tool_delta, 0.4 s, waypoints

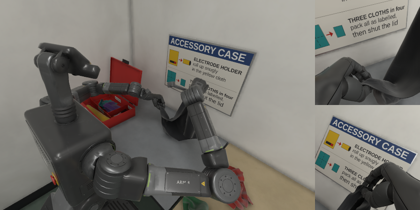R 206 366 696, 13 76 63, 45 -61 65, 1, tips 16 43 122, 22 58 125, 4 59 125, -13 54 122, -27 56 109. L 56 567 811, 43 88 -21, -71 19 -68, 0, tips 16 -43 122, 22 -57 126, 4 -56 124, -13 -52 122, -28 -54 109. Base. Camera 1559, 3 55 83, 100 -5 0

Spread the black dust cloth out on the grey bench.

R473490521506507504499t501511495i499491496m500496498r500500500l500500500 L481481457508484501500t501486494i499510496m500503499r500500500l500500500 B500500500
